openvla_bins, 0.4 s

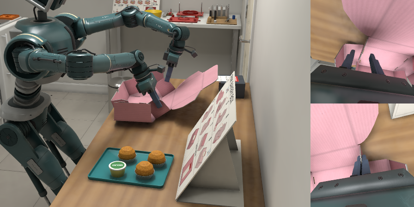R 15 3 1728, 46 84 28, -13 38 -92, 2. L 58 -118 1943, -25 88 41, -14 38 -91, 44. Base. Camera 723, 0 -93 -38

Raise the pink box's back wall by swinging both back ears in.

128 128 128 128 128 128 1 120 151 135 128 128 128 46 128 128 128
